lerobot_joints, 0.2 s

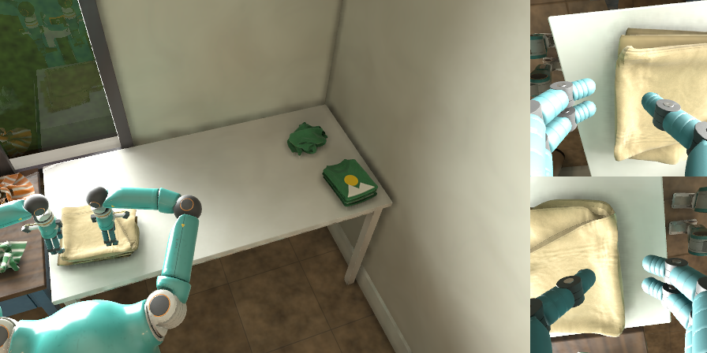R joints 124 51 -75 102 -75 93 79, 464 -46 188, 3 0 -100, -100 -1 -3, 42, tips 0 -30 146, 12 29 146, -12 29 147. L joints 136 68 -95 110 -67 82 68, 463 143 186, 2 0 -100, 100 1 2, 42, tips 0 30 146, 12 -29 147, -12 -29 147. Torso joints 400. Base. Camera -537 -366 1608, 63 -16 -76, -20 -98 4
{"right_j1.pos": 124.0, "right_j2.pos": 51.0, "right_j3.pos": -74.6, "right_j4.pos": 102.3, "right_j5.pos": -74.7, "right_j6.pos": 92.8, "right_j7.pos": 79.2, "right_grip.pos": 34, "right_thumb_x.pos": 0.0, "right_thumb_y.pos": -30.0, "right_thumb_z.pos": 145.6, "right_index_x.pos": 11.5, "right_index_y.pos": 29.4, "right_index_z.pos": 146.5, "right_middle_x.pos": -11.5, "right_middle_y.pos": 29.4, "right_middle_z.pos": 146.7, "left_j1.pos": 136.4, "left_j2.pos": 67.8, "left_j3.pos": -95.4, "left_j4.pos": 110.3, "left_j5.pos": -67.2, "left_j6.pos": 81.6, "left_j7.pos": 67.6, "left_grip.pos": 33, "left_thumb_x.pos": 0.0, "left_thumb_y.pos": 30.0, "left_thumb_z.pos": 145.7, "left_index_x.pos": 11.5, "left_index_y.pos": -28.8, "left_index_z.pos": 146.5, "left_middle_x.pos": -11.5, "left_middle_y.pos": -28.9, "left_middle_z.pos": 146.8, "t1.pos": 399.9, "forward.pos": 0.0, "left.pos": 0.0, "turn_left.pos": 0.0}

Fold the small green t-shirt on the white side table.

{"right_j1.pos": 124.5, "right_j2.pos": 50.5, "right_j3.pos": -74.1, "right_j4.pos": 99.6, "right_j5.pos": -73.1, "right_j6.pos": 94.3, "right_j7.pos": 77.4, "right_grip.pos": 34, "right_thumb_x.pos": 0.0, "right_thumb_y.pos": -30.0, "right_thumb_z.pos": 145.7, "right_index_x.pos": 11.5, "right_index_y.pos": 29.5, "right_index_z.pos": 146.4, "right_middle_x.pos": -11.5, "right_middle_y.pos": 29.3, "right_middle_z.pos": 146.8, "left_j1.pos": 136.7, "left_j2.pos": 67.0, "left_j3.pos": -95.0, "left_j4.pos": 107.7, "left_j5.pos": -65.6, "left_j6.pos": 83.5, "left_j7.pos": 66.2, "left_grip.pos": 33, "left_thumb_x.pos": 0.0, "left_thumb_y.pos": 29.8, "left_thumb_z.pos": 145.7, "left_index_x.pos": 11.5, "left_index_y.pos": -28.6, "left_index_z.pos": 146.6, "left_middle_x.pos": -11.5, "left_middle_y.pos": -28.8, "left_middle_z.pos": 146.8, "t1.pos": 399.9, "forward.pos": 0.0, "left.pos": -0.1, "turn_left.pos": 0.0}
